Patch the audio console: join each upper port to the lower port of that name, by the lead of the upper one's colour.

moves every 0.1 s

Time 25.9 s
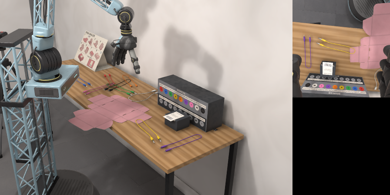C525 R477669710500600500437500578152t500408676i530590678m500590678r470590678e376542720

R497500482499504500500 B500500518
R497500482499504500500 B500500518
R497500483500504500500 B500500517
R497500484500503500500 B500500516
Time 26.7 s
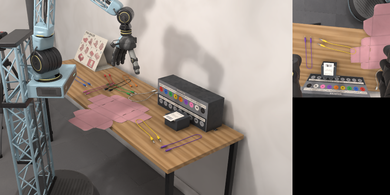C525 R476669708500600500438500578152t500408676i530590678m500590678r470590678e376542721

R498500489499503500500 B500500510
R498499490 B500500509
R499500491500502500500 B500500508
R499500492 B500500506
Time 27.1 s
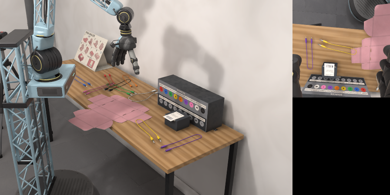C525 R476669708500600500438501579152t500408676i530590678m500590678r470590678e376542722

R499500492500502500500 B500500505
R498500493 B500500504
R499500495500501500500
R499500496500501500500
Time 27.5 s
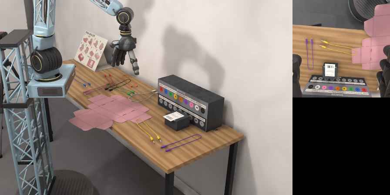C525 R476669706500600500439500579152t500408676i530590678m500590678r470590678e376542722

R500500497
R499500498
R500500498
hold
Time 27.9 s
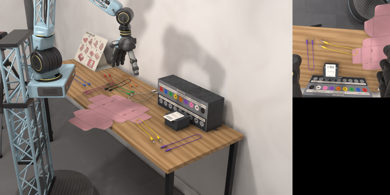C525 R476669705500600500439500580152t500408676i530590678m500590678r470590678e376542722

hold
hold
hold
R500503500
R500510500e500509500
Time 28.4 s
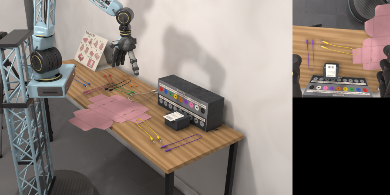C525 R476669705500600500439501580152t500408676i530590678m500590678r470590678e376542721

R500518500e500518500
R500525500e501524499
R500526500e502523499
R500525500e501522499
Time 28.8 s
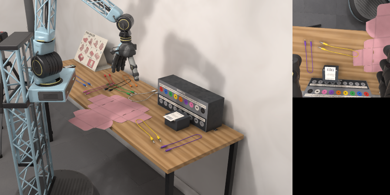C525 R476679705500600500439500580152t500408676i530590678m500590678r470590678e377551721

R500522500e500522500
R499520500e499522500
R500519500e498522501
R500514500e497520503
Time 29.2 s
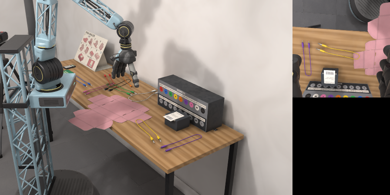C525 R476688705500600500439500580152t500408676i530590678m500590678r470590678e377560721

R500506500
hold
hold
hold
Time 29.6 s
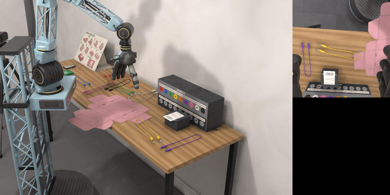C525 R476689705500600500439501580152t500408676i530590678m500590678r470590678e376562722

hold
R504504502t500502500i500498500m500498500r500498500
R510508505501500499500t500504502i500498501m500498501r500498501
R519515508t500501500i500499500m500499500r500499500
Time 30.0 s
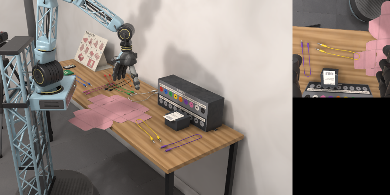C525 R478691706501600500439500580152t500409676i530589678m500589678r470589678e378563720

R526521512501500498500t500503501i500499500m500499500r500498500
R534528516502500498500t500509503i500495502m500495502r500495502
R540532518502500497500t500499499i500500499m500500499r500500499
R543534519502500496500i500501499m500501499
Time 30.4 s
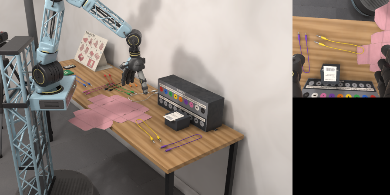C525 R491701712503600502440500580148t500414678i530586679m500586679r470586679e393567712

R543534521502501496500
R543534521503501496500
R543535520503500496500r500501500
R543535520503500496500
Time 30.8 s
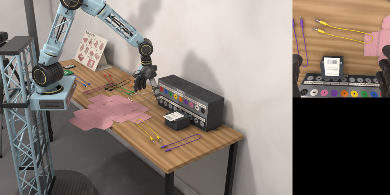C525 R509715720507600506440500580152t500410676i530588678m500588678r470588678e413575706

R543534520502500496500
R543534521502500496500
R543534520502500496500
R543534519502501496500
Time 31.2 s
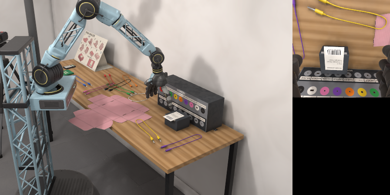C525 R524728728510599508440499580152t500410676i530588678m500588678r470588678e432586704

R542533519502501496500
R537529518502500496500
R531524514502500496500
R522517510
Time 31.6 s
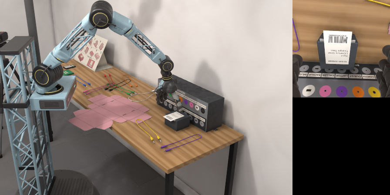C525 R541742736515598511441499581152t500410676i530588678m500588678r470588678e446598706

R515511507501500498500
R508505504
hold
hold
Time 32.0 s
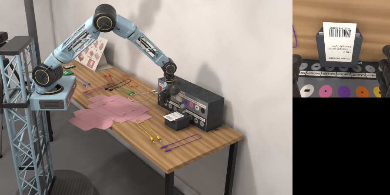C525 R546745738516598512441500581152t500410676i530588678m500588678r470588678e449602706

hold
hold
R502505501499500501500t500502500i500498500m500498500r500498500
R505511502498500502500t500505500i500495500m500495500r500495500
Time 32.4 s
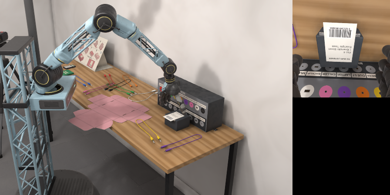C525 R546745738516598512441500581152t500410676i530588678m500588678r470588678e450602707

R509521505497500505500t500504501i500498501m500498501r500498501
R512528507495500506500t500500499i500499500m500499500r500499500
R512533507495500507500t500502500i500497500m500497500r500497500
R510532508495500506500t500503500
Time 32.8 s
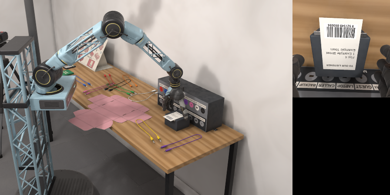C525 R550758741507600506441499581146t500414676i530583678m500583678r470583678e459612712

R507529504497500504500t500504500i500496500m500496500r500496500
R504526502498500502500t500504500i500496500m500496500r500496500
R501522500i500496500m500496500r500496500
R500517500t500503500i500496500m500496500r500496500
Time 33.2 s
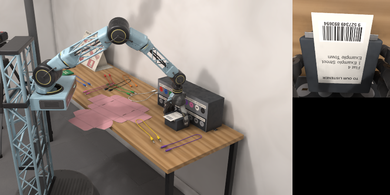C525 R552768742503600503441499581136t500418676i530578679m500578679r470578679e466621716

R500511501i500496500m500496500r500496500
R500506500t500503500i500496500m500496500r500496500
Rt500503499i500496499m500496499r500496499
Rt500503500i500496500m500496500r500496500
Rt500503500i500496500m500496500r500496500
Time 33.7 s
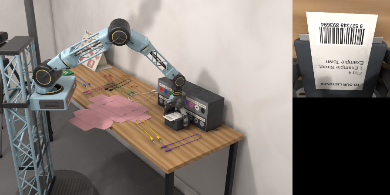C525 R552770742504600503441500581126t500422676i530572678m500572678r470572678e467623716

Rt500504500i500495500m500495500r500495500
Rt500504500
Rt500504500i500495500m500495500r500496500
Rt500499500i500495500m500495500r500495500
Ri500495500m500499500r500499500
Rt500504500i500499500m500499500r500499500
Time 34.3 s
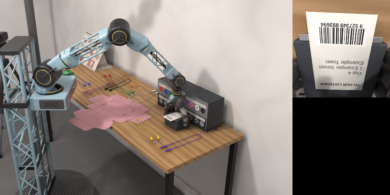C525 R551770742504600503441500581120t500424676i530566678m500567678r470567678e467623716

Rt500512502i500497501m500496501r500497501
Rt500518502i500494501m500493501r500493501
Rt500517502i500492501m500491501r500492501
Rt500516501i500490501m500489501r500490501
Ri500489501r500489501
hold
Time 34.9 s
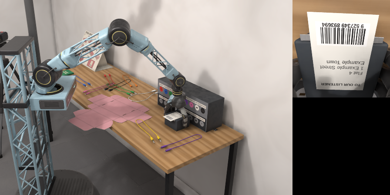C525 R552770741503600504441499581115t500428676i530566678m500567678r470567678e467623715

hold
R500497501
R499494500
R498489499
R496483498
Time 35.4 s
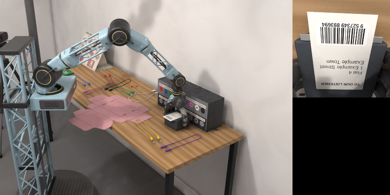C525 R551770741503600504441499581115t500428676i530566679m500566678r470566679e467622715

R494476496
R491472493
R491477493
R492483494
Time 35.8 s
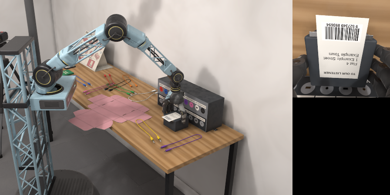C525 R548762739504600504441499581115t500427676i530565679m500565679r470565679e463616714

R495489497t500517501i500491500m500492500r500493500
hold
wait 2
R500494500t500521501i500489500m500490500r500490500
R500496500t500520501i500490500
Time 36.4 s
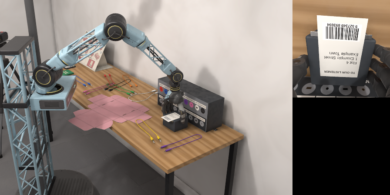C525 R548762739503600504441499581115t500427676i530565679m500565679r470565679e462615713

R500498500t500507501i500497500m500497500r500497500
R499499501t500499500i500501500m500501500r500501500
R499500501r500501500
Rt500499500i500501500m500501500r500501500
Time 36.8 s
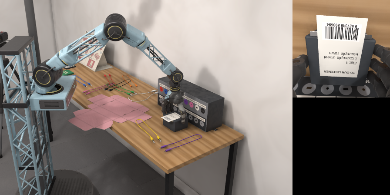C525 R548762739504600504441499581118t500425676i530567678m500566678r470566679e462615713

R499505500i500501500m500502500r500502500
R499510500t500498500i500503500m500504500r500504500
R499518501t500496500i500507500m500507500r500507500
R499522501t500504500i500499500m500499500r500499500
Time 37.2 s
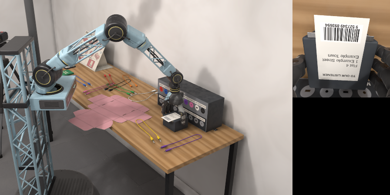C525 R548764739504600503441500581122t500424676i530568678m500569678r470568679e463617713

R499520501
R499513500t500506500i500496499r500497499
R499507501i500496500m500496500r500497500
Ri500496500m500496500r500496500
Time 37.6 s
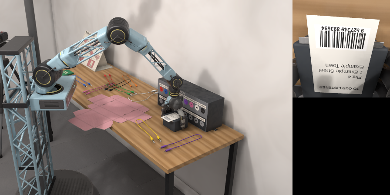C525 R548771739504600503441500581118t500425675i530567678m500567678r470567678e466621714

Ri500501500m500496500r500495500
Ri500501500m500501500r500501500
Rt500516502i500493500m500495500r500495500
Rt500530502i500485501m500487501r500488501
R500498500t500540500i500479501m500480501r500481501
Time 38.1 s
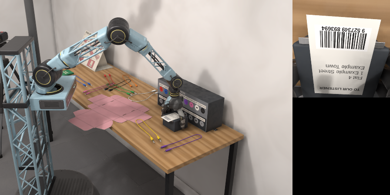C525 R548771739504600503441500581115t500428676i530566678m500566678r470566678e466621714

R499495500r500480501
R499491501t500538499i500478500m500478500r500479500
R499485501
R500478501
